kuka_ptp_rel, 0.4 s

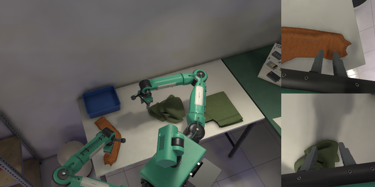R joints 103 63 -93 120 -80 94 -22, 484 -298 153, 0 1 -100, 98 -19 -1, 49. L joints 108 29 -111 119 100 -75 -67, 459 90 75, -3 5 -100, -46 88 6, 22. Torso joints 528. Base. Camera -149 489 1650, 39 -45 -80, -77 -64 -1

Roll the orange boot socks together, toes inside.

L: PTP_REL {A1 -0.10, A2 2.18, A3 0.20, A4 1.90, A5 -1.65, A6 1.77, A7 0.24}
